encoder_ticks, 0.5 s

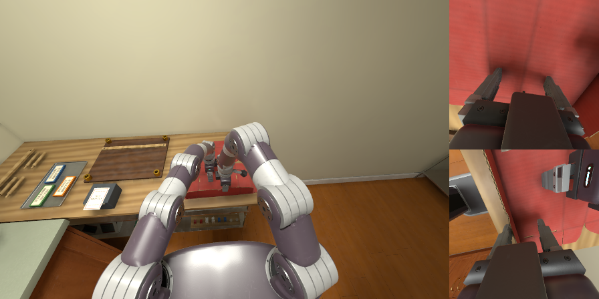R joints -19 47 18 92 -3 19 -67, 466 -48 75, 8 1 -100, 100 -2 8, 56. L joints -17 85 0 44 0 51 -73, 585 26 15, 0 0 -100, -100 1 0, 91. Torso joints 865. Base. Camera 17 -7 840, 67 -6 -74, -9 -100 0
1827,2582,2253,3092,2018,2262,1286,56,1852,3015,2050,2547,2048,2631,1216,91,865,0,0,2048

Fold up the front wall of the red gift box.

1821,2576,2258,3095,2017,2261,1293,55,1851,3008,2054,2553,2047,2624,1218,91,864,0,0,2048
